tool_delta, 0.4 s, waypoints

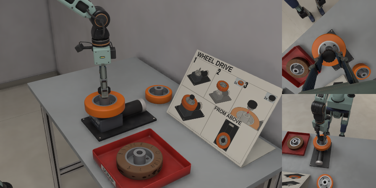R -140 607 1111, 1 100 0, -16 0 99, 48. Base. Camera 779, 0 49 87, 100 0 0

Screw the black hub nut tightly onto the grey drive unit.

R501501500500500599490
